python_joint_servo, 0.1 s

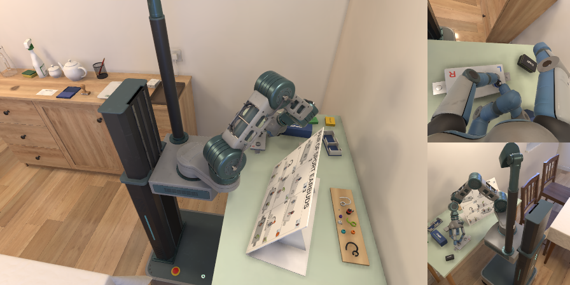R joints 33 -74 37 107 -50 31 27, 314 307 53, -49 44 -75, 72 69 -7, 11, tips 0 -16 158, 93 0 158, 0 14 157, 24 0 99. Torso joints 577. Base. Camera 319 -704 864, -18 73 -66, 98 20 -5
arm.servo_j([0.574, -1.283, 0.638, 1.866, -0.867, 0.547, 0.471])
arm.gripper.move(0.011)
arm.move_thumb(0.000, -0.016, 0.158)
arm.move_index(0.093, 0.000, 0.158)
arm.move_middle(0.000, 0.014, 0.157)
arm.move_ring(0.024, 0.000, 0.099)
torso.move(0.577)
base.move(0.000, 0.000, 0.000)

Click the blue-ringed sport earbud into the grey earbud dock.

arm.servo_j([0.570, -1.286, 0.634, 1.868, -0.866, 0.546, 0.481])
arm.gripper.move(0.000)
arm.move_thumb(0.000, -0.013, 0.156)
arm.move_middle(0.000, 0.007, 0.154)
arm.move_ring(0.023, 0.000, 0.099)
